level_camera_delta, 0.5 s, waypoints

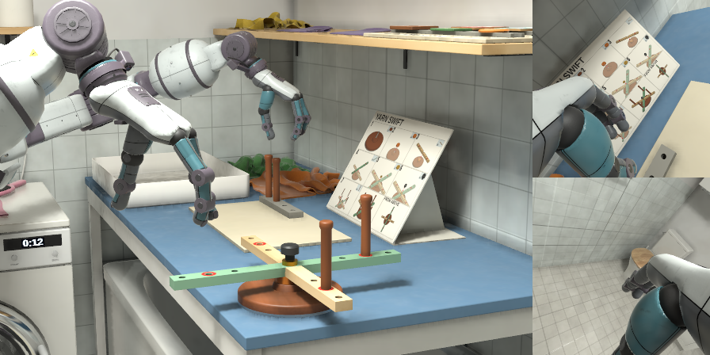R -143 256 1166, 0 100 0, 87 0 -50, 119, tips 21 -14 152, 30 130 154, 6 130 155. L 40 321 2304, 1 100 0, -98 0 18, 41, tips 21 -27 153, 34 -89 155, 9 -89 155. Camera 547, 0 19 98, 100 1 0

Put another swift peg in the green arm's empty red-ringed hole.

R500500500t500500500i500500500m500500500 L481519584500500500501i500500500m500500500
